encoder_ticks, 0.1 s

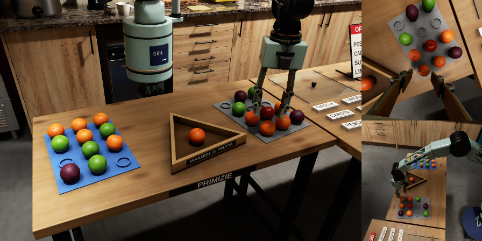R joints 3 58 69 -1 54 37, 1007 -63 107, 0 -1 -100, 64 77 -1, 67. Torso joints 149. Base. Camera 1545 -790 591, -70 47 -53, 55 84 2
2087,2704,2828,2038,2661,2469,67,149,0,0,2048

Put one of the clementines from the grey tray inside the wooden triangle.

2083,2713,2831,2047,2643,2468,67,149,0,0,2048
